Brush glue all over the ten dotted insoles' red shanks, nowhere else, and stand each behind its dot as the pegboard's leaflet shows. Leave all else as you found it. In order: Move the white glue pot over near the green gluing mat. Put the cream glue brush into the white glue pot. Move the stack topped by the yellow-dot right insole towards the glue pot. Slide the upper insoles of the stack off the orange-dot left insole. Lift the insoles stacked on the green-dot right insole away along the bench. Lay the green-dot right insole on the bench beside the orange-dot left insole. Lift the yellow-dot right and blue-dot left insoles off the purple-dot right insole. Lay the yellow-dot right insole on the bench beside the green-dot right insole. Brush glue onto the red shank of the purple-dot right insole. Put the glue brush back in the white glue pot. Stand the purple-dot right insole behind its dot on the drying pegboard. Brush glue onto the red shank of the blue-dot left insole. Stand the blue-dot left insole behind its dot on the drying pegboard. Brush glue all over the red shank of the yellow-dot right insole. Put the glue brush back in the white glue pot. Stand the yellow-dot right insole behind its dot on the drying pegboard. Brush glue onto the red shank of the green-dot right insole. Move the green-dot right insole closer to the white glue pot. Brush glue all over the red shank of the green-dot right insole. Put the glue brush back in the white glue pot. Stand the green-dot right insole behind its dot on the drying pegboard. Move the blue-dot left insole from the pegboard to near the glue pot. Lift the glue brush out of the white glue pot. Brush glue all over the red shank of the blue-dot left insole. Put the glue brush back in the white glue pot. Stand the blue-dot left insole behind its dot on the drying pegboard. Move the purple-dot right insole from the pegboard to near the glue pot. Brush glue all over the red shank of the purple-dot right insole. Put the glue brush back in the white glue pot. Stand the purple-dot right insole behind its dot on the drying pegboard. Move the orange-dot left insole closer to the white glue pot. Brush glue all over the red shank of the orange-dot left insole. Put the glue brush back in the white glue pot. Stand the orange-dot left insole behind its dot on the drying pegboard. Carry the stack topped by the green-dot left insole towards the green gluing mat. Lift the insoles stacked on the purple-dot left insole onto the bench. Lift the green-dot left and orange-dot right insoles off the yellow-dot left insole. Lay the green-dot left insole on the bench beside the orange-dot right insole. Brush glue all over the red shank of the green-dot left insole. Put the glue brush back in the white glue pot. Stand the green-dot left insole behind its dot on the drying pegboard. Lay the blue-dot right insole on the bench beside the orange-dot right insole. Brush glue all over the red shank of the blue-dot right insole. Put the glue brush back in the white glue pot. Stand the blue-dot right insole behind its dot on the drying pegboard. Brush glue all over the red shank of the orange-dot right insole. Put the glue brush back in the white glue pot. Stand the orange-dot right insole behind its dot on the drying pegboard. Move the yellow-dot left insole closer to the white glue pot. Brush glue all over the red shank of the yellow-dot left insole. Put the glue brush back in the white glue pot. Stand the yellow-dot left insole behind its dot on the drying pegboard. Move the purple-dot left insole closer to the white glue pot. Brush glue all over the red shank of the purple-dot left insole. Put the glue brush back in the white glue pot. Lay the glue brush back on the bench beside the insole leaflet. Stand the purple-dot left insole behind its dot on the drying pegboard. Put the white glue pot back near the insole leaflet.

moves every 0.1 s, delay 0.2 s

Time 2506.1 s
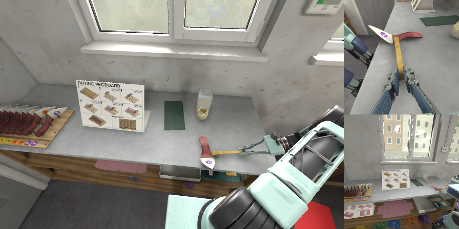C549 R603688342418557504492482598013e616580306 E506549

R488501500
R499501500500500499500
R510501500
R518500501
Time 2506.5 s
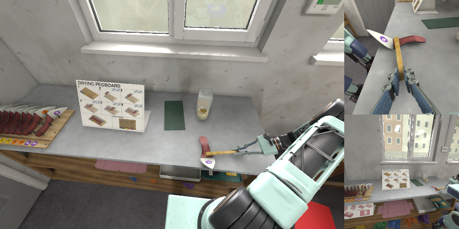C549 R595688341418557503491482598013e614576307 E506549

R522500501
R519500501500501499500
R503499500
R486497499500500500500
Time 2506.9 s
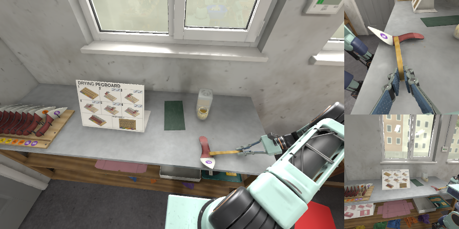C549 R601688342418558503491482598013e615579306 E506549

R477498499
R478501499
R487502500
R500501500500500499500
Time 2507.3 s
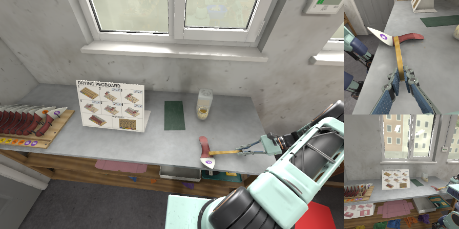C549 R598687341419558504492483598013e614576307 E506549

R511500500
R518500501
R522500501
R519500501
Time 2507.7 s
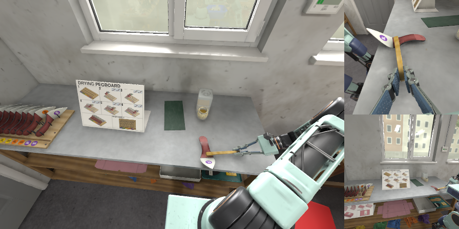C549 R596688341419559503491483598013e614575307 E506549

R503499500
R486498499
R477499499
R478500499
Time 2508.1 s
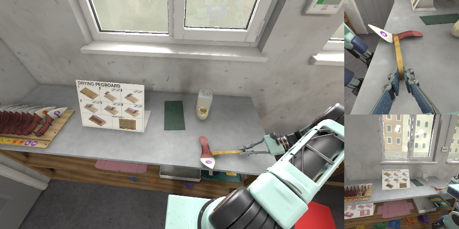C549 R603688342419559503492483598013e615578306 E506549

R488501500500500500500
R499501500500500499500
R510501500
R518501501
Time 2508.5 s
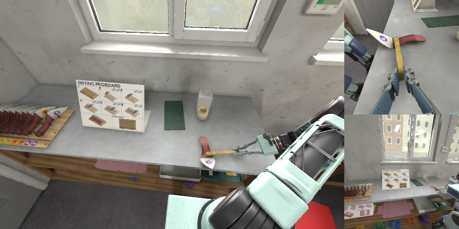C549 R595688341419559504492483598013e613573307 E506549

R522500501
R520500501501501499500
R503499500
R486497499500500500500
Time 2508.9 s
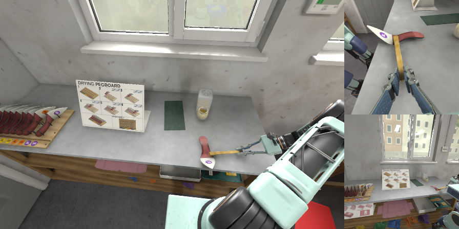C549 R602688342420560503491483598013e615577306 E506549

R477498499
R477500499
R488502500
R499502500500500499500
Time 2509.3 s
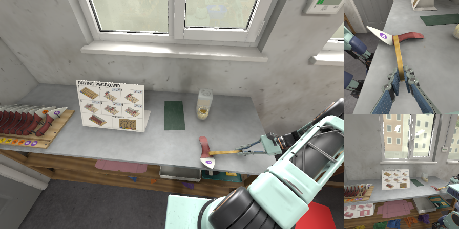C549 R598687341420560504492482598013e614574306 E506549

R511501500
R518500501
R522500501500500499500
R519500501
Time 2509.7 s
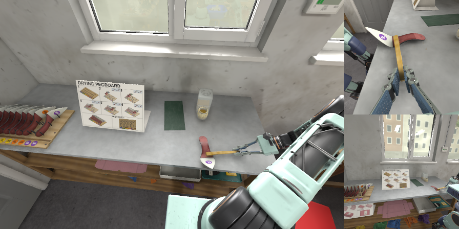C549 R597688341421561504491482598013e613573307 E506549

R503498500
R485497499
R477498499
R478501499
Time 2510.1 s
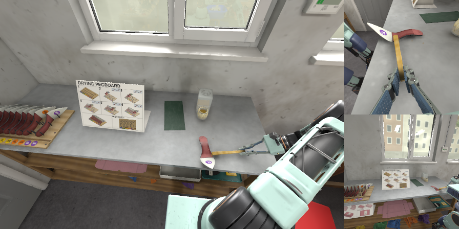C549 R603688342421561504491482598013e614575306 E506549

R488502500
R500502500
R510501500500501499500
R518500500
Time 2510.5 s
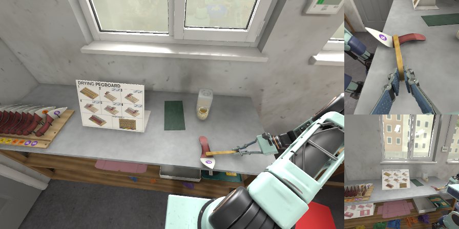C549 R595688341422562504491482598013e613571307 E506549

R522500501
R519500501
R503498500
R486497500
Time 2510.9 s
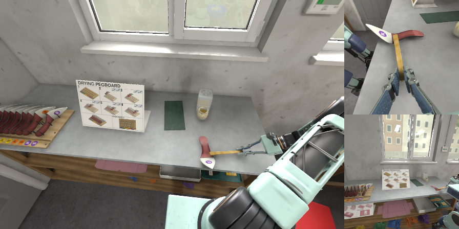C549 R602688342422563505492482598013e614574306 E506549

R477498500
R477500499
R488502499
R499503499500500499500
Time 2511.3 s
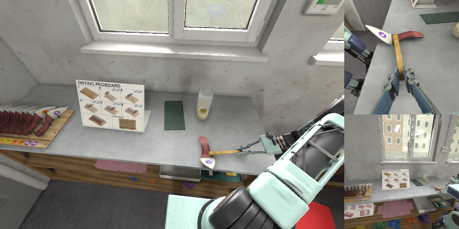C549 R598687341422563505492482598013e613571306 E506549

R510501500
R518500501
R521500501
R518500501
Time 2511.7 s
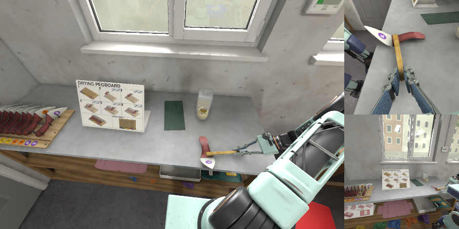C549 R596688341423563505492482598013e612570307 E506549

R510500501500500499500
R503500500
hold
hold
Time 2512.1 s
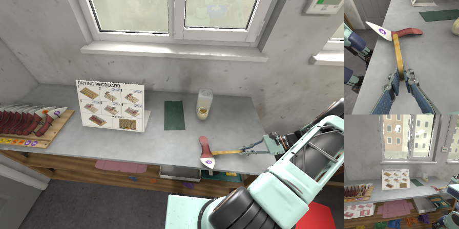C549 R604688342423564505492482598013e614574306 E506549

hold
hold
hold
R473498497502500500500
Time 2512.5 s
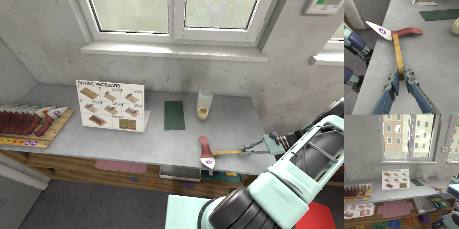C549 R604688342423564505492482598013e614573306 E506549

R449496493504500499500
R452496494503499499500
R470499497501499500500
R488502500
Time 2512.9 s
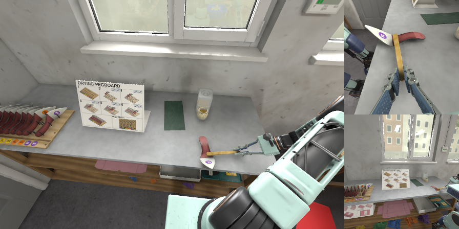C549 R593687340424564507492479598013e612566305 E506549

R500502500500500500500
R510501500
R518500501
R522500501500501499500
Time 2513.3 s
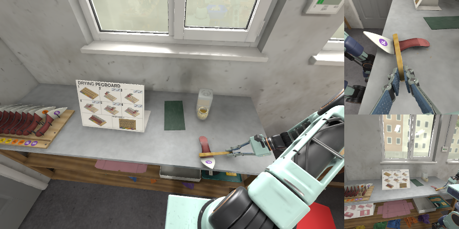C549 R586687339424564507491479597013e610564306 E506549

R519500501
R503498500
R486497500
R477498500
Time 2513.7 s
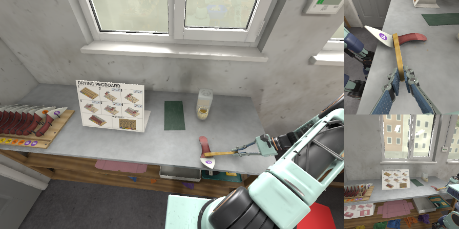C549 R594687340424565508492479597013e612566305 E506549

R477501499
R488502499
R499502499500500499500
R511501500
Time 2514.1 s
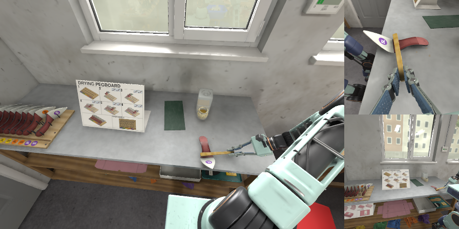C549 R586687339425565508492479597013e610562306 E506549

R518500501
R522500501
R519500501
R503498500
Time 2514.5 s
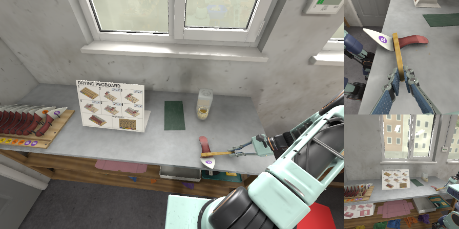C549 R590687339425566508491479597013e611563306 E506549

R486497499500500499500
R477498499
R478500499
R487502500
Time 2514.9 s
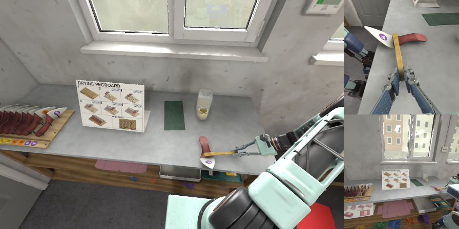C549 R591687339426566508491479597013e611563305 E506549

R499502500
R510501500500500500500
R519500501
R522500501500500499500
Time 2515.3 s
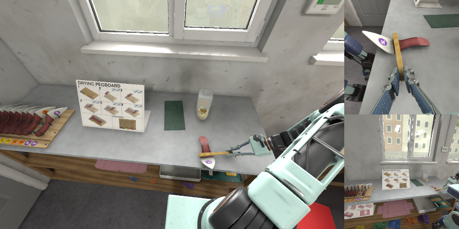C549 R586687339426567508491479597013e609561306 E506549

R519500501
R504498501
R486497499
R477498499
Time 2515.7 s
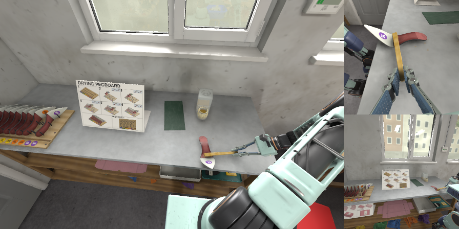C549 R594687340426567508491479597013e611564305 E506549

R477501499
R488502499500500499500
R500502500
R511501501
